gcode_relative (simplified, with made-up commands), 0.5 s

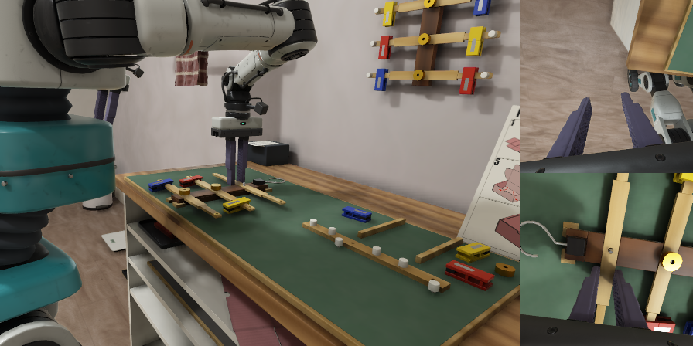R 505 -38 37, 0 0 -100, -97 24 0, 20. L 378 406 140, -24 -1 -97, 5 -100 0, 45. Base. Camera -180 -663 279, 76 61 -23, 63 -78 4

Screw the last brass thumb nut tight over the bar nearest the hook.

T1 G91 G1 X-0.1 Y-1.4 Z6.9 A0.0 B0.0 C0.3 S38.3
